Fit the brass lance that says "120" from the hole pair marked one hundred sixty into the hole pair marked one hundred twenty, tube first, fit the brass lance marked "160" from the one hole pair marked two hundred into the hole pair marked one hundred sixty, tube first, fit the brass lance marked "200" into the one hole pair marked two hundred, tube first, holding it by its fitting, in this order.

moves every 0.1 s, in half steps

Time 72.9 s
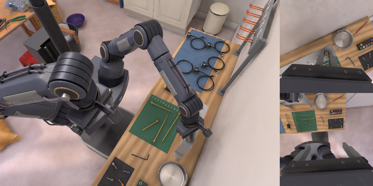C561 R468625295500600500452500412110e396598300 L555703301518594471414500448023e504616378

hold
hold
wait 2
L498486501
L499474503
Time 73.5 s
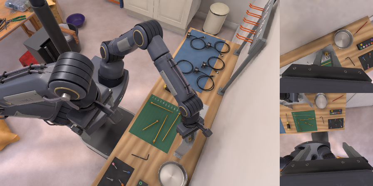C561 R468625295500600500452500412110e396598300 L555702301518594471414500448027e504616378

L499464503
L501458508
L513462532
L529472556
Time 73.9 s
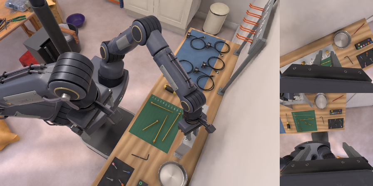C561 R467625295500600500452500412110e396598300 L556694304518594471414500448027e503613382

L539486571
L541496579
L538504576
L532510565
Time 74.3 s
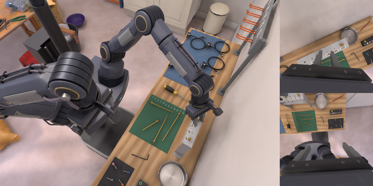C561 R468625295500600500452500412110e396598300 L565693320518594471414500448027e505611392

L520516540
L508520516
L499514504
hold
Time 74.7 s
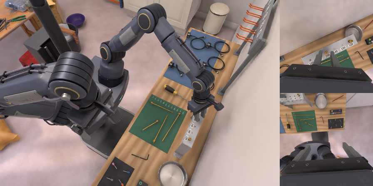C561 R468625295500600500452500412110e396598300 L568696325518594471414500448027e507611395

hold
hold
hold
L500506500
L500516500
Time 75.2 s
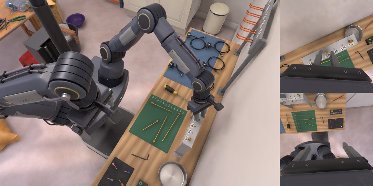C561 R468625295500600500452500412110e396598300 L568697325518594471414500448027e507611394

L498520501
L498520501
L499518503
L499514503
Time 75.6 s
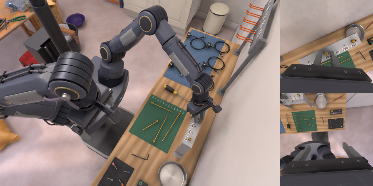C561 R468625295500600500452500412110e396598300 L568702325518594471414500448027e509613393

L498508501
hold
hold
hold
L499498503500502500473
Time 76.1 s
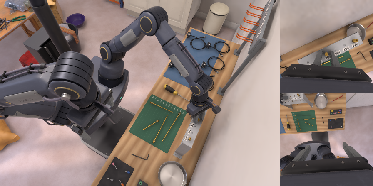C561 R468625295500600500452500412110e396598300 L568703324518594471414500448027e509613393

hold
hold
hold
hold
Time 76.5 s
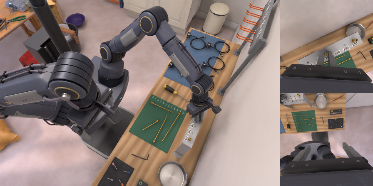C561 R468625295500600500452500412110e396598300 L568703325517594471414500449011e509613393

hold
hold
hold
L498486501
L498470501
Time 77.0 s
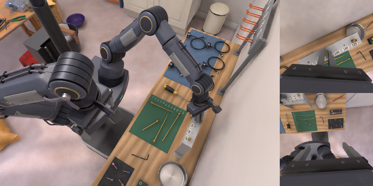C561 R468625295500600500452500412110e396598300 L568701324517594471414500449011e509613393

L498446501
L498426501
L498408501
L499400503
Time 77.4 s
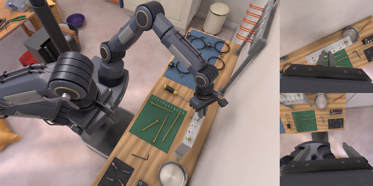C561 R468625295500600500452500412110e396598300 L568684324517594471414500449011e505610396

L499398503
L498404501
L498418501
L499424503
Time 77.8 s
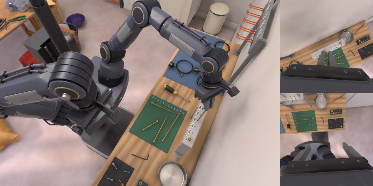C561 R468625295500600500452500412110e396598300 L568665325517594471414500449011e502607397

L503428509
L510432524
L524454547
L535478566
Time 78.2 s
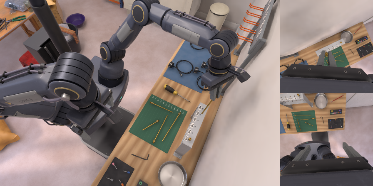C561 R468625295500600500452500412110e396598300 L572653331517594471414500449011e502607399

L534506564
L525524551
L511528528
L501522510
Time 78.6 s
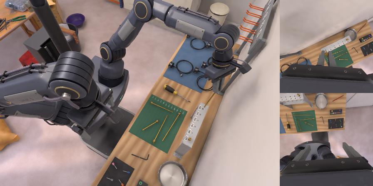C561 R468625295500600500452500412110e396598300 L577657340517594470414500449011e504607404

L499514503
hold
L498500501
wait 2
L496500501
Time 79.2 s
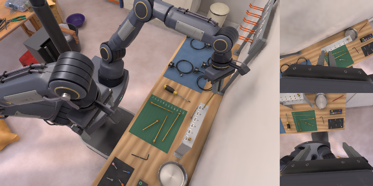C561 R468625295500600500452500412110e396598300 L577659340517594471414500449011e504607405

L496504501
L498506501
L499508503
L499508503
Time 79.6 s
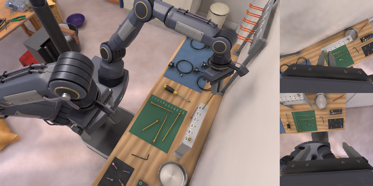C561 R468625295500600500452500412110e396598300 L577661340517594471414500449011e504607405

L498508501
L496508501
L496508501
L499508503
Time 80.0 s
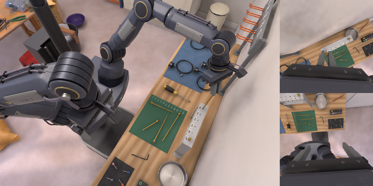C561 R468625295500600500452500412110e396598300 L576663340517594471414500449011e504607405

L499508503
L498506501
hold
hold
hold
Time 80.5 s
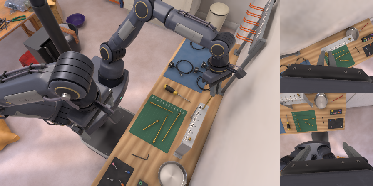C561 R468625295500600500452500412110e396598300 L577664340517594471414500449011e504607405

L499508503
L499522503
L498540501
L498552501
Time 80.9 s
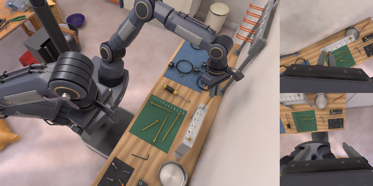C561 R468625295500600500452500412110e396598300 L577669340517594471414500449011e505607405

L499556503
L497554503
L496542501
L498526501
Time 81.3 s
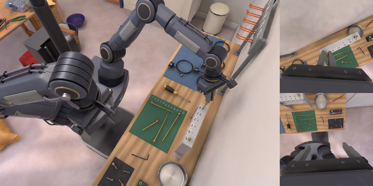C561 R468625295500600500452500412110e396598300 L577681340517594471414500449011e506608405

L499516503
L499512503
L498506501
hold
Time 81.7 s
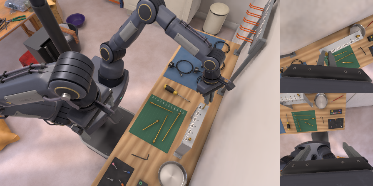C561 R468625295500600500452500412110e396598300 L577684340517594471414500449011e507609405

hold
L498510501
L498528501
L499550503
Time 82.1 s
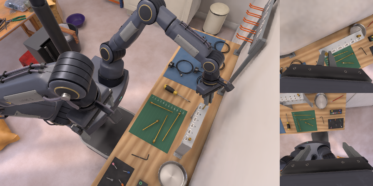C561 R468625295500600500452500412110e396598300 L577687340517594471414500449011e508609404

L499566503
L498564501
L496548501
L497530503
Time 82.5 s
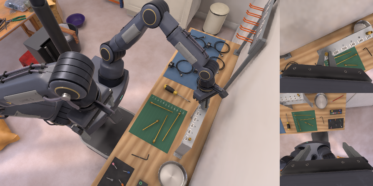C561 R468625295500600500452500412110e396598300 L577700340517594471414500449011e511612403

L499516503
L498506501
hold
hold
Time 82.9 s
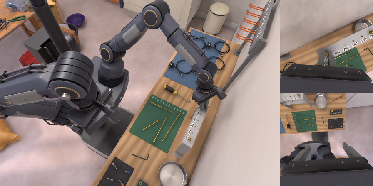C561 R468625295500600500452500412110e396598300 L577703340517594471414500449011e512613402

L498500501500500500516
hold
hold
hold
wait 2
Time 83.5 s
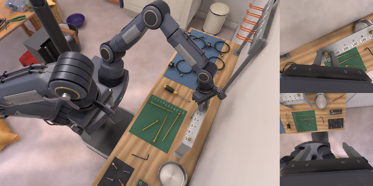C561 R468625295500600500452500412110e396598300 L577703340517594471414500449027e512613402

hold
hold
R505508509500496500460 L498484501
R515520518500490500460 L499468503
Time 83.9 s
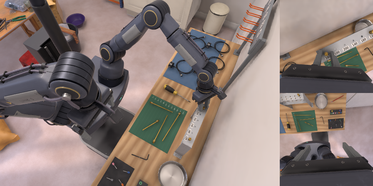C561 R468626295500600500453500412110e397598300 L577702340517594471414500449027e512613402

R529540530500482500460 L499454503
R543556540500476500500 L498442507
R552568548500472500500 L496430518497502499500
R556572553499470498460 L493424534495506497500
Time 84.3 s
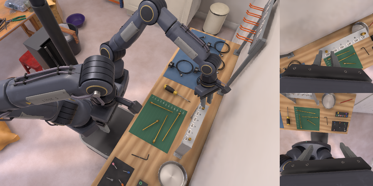C561 R477637303499600500469500405084e402598298 L576690342518594470414500450027e508609406

R556572555501468497460 L490422552493508498500
R554572554502468499460 L489422563493510498500
R556576553500468500471 L488420570492512496500
R558576552499468498500 L488420570491514497500
